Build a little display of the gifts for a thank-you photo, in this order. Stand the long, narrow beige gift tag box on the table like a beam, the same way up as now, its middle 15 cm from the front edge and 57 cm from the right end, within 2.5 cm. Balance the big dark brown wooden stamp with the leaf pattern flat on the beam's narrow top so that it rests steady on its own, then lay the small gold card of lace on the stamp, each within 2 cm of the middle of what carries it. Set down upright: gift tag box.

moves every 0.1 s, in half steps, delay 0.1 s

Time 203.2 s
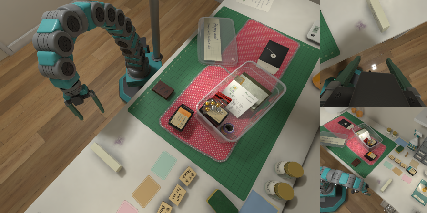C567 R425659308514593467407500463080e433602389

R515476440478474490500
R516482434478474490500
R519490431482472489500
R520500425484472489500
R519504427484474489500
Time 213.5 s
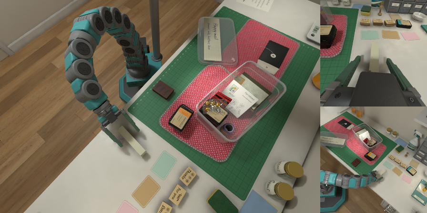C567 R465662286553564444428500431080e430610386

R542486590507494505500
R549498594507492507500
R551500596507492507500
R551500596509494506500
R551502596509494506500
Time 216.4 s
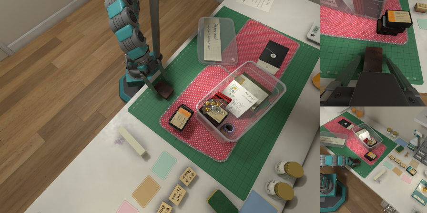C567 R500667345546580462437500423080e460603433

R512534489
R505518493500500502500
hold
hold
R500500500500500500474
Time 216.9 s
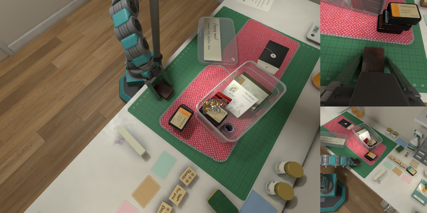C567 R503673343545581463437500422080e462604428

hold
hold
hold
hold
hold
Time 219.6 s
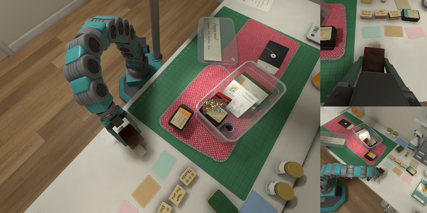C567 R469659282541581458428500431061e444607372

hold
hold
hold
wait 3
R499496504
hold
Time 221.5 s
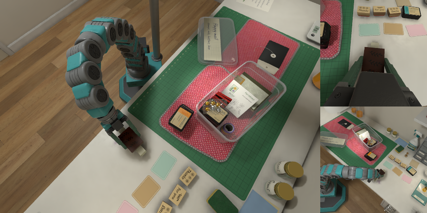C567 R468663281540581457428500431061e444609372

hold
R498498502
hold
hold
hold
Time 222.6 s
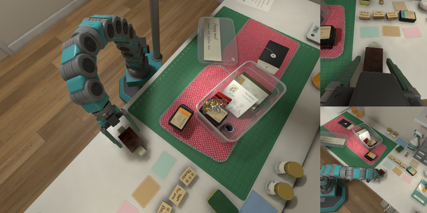C567 R466655284542579455428500431080e442606376

R562456555
R582472555502502502500
R588478556
R588478556502500502500e568484546
R586478557
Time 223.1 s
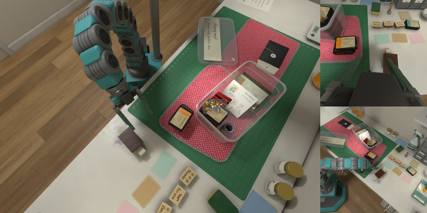C567 R483644298542579454427499432080e453600390

R588482554504500501500
R590480554
R589482552502500502500
R589484550
R591488548502500502500
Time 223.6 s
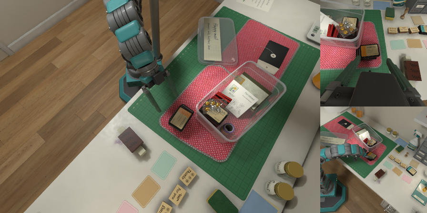C567 R508639313540580456426499433080e470597402

R593488547
R594490545504500499500
R594490543
R596492543502498500500
R595496541502500502500
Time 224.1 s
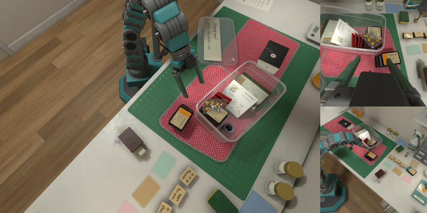C567 R534636326538582457426500433080e485598409

R597498538
R596500534502500500500
R596498534502498500500
R596500534502498500500
R590500532
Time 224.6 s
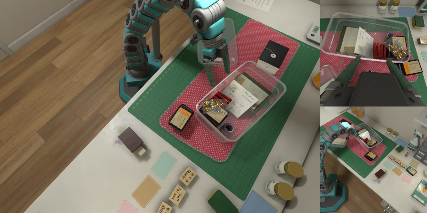C567 R560636336536584458425499434080e499602408

R574500524502500498500
R559500519504500499500e533526439
R552498516e538526444
R548500517e546530454
R541496512e550526476
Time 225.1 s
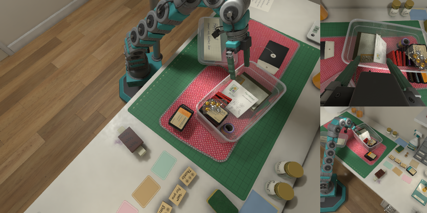C567 R580637344535585460425499434080e510609394

R536498509e549516499
R526500509e539506511
R509500506e520502506
R498498502500500500500e507500503
Re502498502
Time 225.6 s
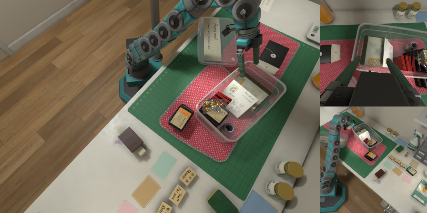C567 R589637346535585460425500434080e519613393

hold
hold
hold
hold
R496496501
hold
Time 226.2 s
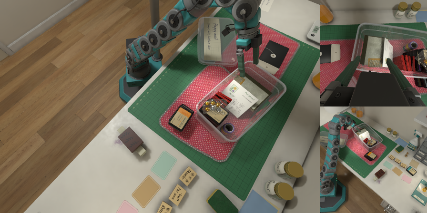C567 R589637346535585460425500433080e519612393

hold
hold
R498508498500500502460e505500503
R497516496503500504460e504496509
R500520498503500504460
R502522498502500502500
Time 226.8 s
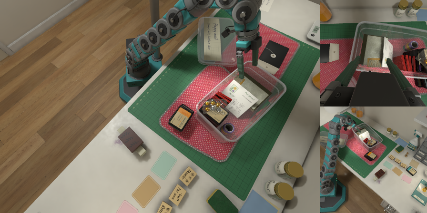C567 R589639346534586462425500433079e519611394

R499520496502500502460e504502501
R497518496505500503460e508504498
R499518496505500503460e512504498
R499520496503502504466e509504502
R500522498
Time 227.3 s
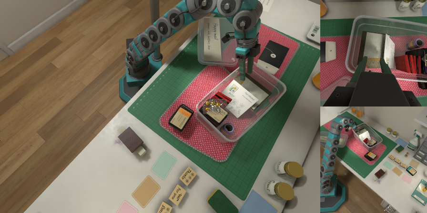C567 R589645344532588465425500433034e520611395

R498526500500500500500
R496530503
R496526503
R498526502
R498520502
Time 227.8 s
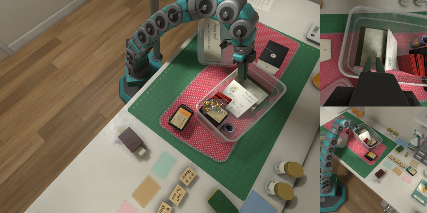C567 R589653344531588465425500434014e518610399

R498512502
R498506502
hold
R502502502
R513502502498500498500
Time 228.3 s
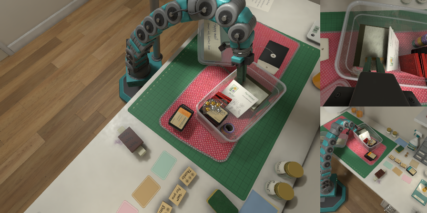C567 R589656344531588465425500434014e518610401

R523500504495500497500
R529500503495500495500
R531500502495500495500
R527500501495500495500
R521500502
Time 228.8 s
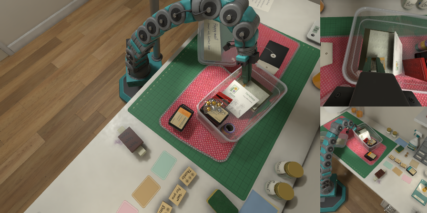C567 R596656344534586461425500434013e521612402

R511496502
R502490500
R498488492
R498488488
R498494490
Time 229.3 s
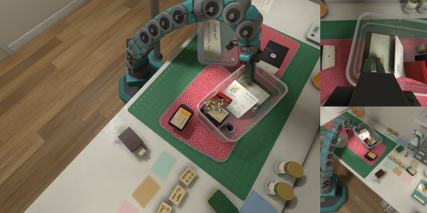C567 R598654344535585460425500434014e523613400

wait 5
R498496502
hold
hold
hold
R498498502500500498540
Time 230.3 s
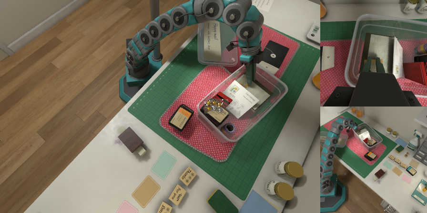C567 R598654343535585460425500434014e523613399

R498498502500500498540
R498498502500500500540
R500498500500500500540
R500498500500500500540
R498498502500500500540
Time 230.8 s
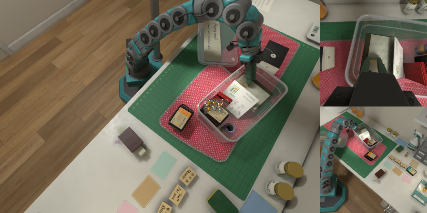C567 R598654343535585460425500434025e523613399

R498498502498500500539
hold
R498498500500500500500
R498498500
hold
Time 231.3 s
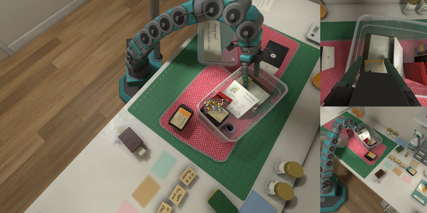C567 R598654343535585460425500434069e523613399

hold
R498500500
R498508498502500498500
R498512498503500495500
R496512501
R496506503
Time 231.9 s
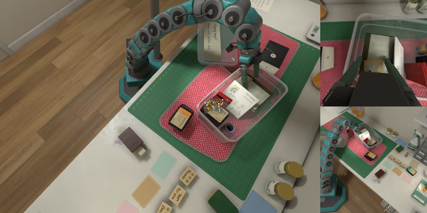C567 R599656342536585461425502434069e522613399

hold
R498498500
hold
hold
hold
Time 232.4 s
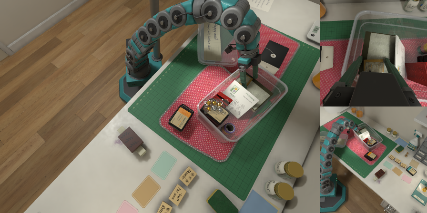C567 R598657342537585461425502434069e522613400

R498498500500500500489
hold
hold
hold
R498498502500500500492
hold
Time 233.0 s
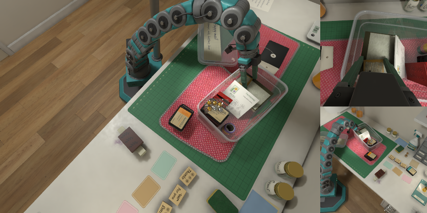C567 R598657342537585461425502434062e522613400

hold
R498488502500498500504
R496474503
R495462505
R491460508498498500500
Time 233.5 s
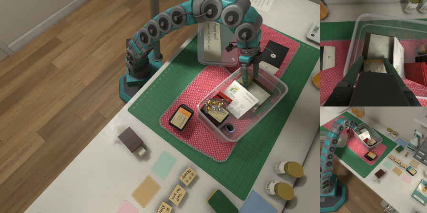C567 R598653343537585462426502433062e522613399

R494462509
R494466509
R495478505
hold
hold
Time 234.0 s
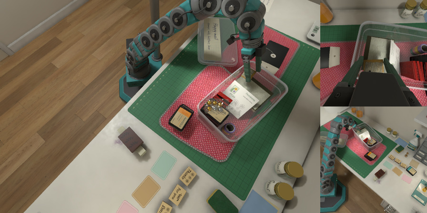C567 R597645344537584461426501433062e522612397

hold
R488472511498498500500
R473448517496496499500
R444448505495496497500
R418464487496498499500
R401480474
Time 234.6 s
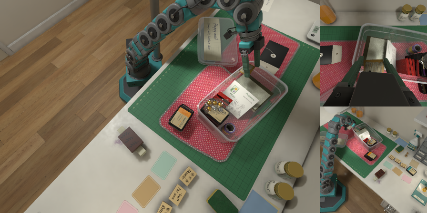C567 R591638346539583460428500431062e517608399

R398492467
R397496465
R397498465
R397496461
R397498463
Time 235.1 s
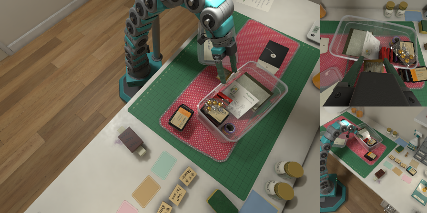C567 R564636336539582460428500430062e495599404

R399500460
R398502459
R400502458
R400504454500502502500
R403508453
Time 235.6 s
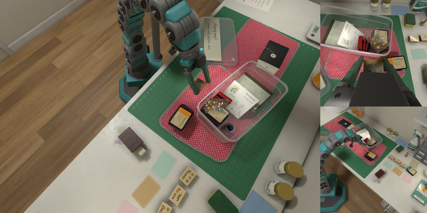C567 R536636325539583460428500430062e476596402

R403510451
R405512449500500502500
R407514449
R406516447
R406516447
